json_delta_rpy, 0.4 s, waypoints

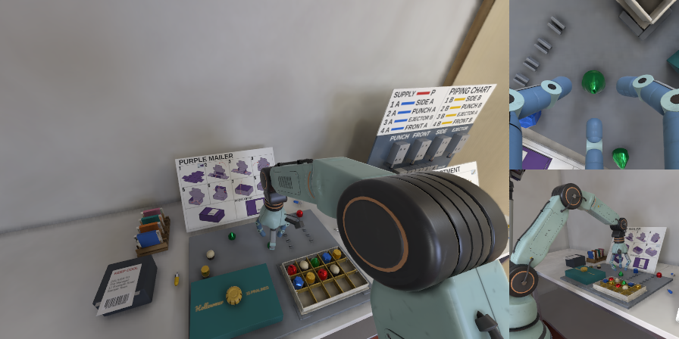R 501 151 923, -1 0 -100, -46 89 0, 49, tips 0 -33 147, 28 16 147, -28 16 147. Base. Camera 68 210 1460, 86 0 -51, 0 -100 0

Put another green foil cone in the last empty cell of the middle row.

{"arm": {"position": {"x": 0.7, "y": -1.5, "z": -17.2}, "rotation": {"roll": 0.1, "pitch": -0.1, "yaw": 0.0}, "grip": 0.28, "thumb": {"thumb_x": 0.0, "thumb_y": 5.0, "thumb_z": 0.0}, "index": {"index_x": -4.0, "index_y": -3.0, "index_z": 0.0}, "middle": {"middle_x": 5.0, "middle_y": -3.0, "middle_z": 0.0}}, "base": {"forward": 0.1, "left": 0.0, "turn_left": 0.0}}
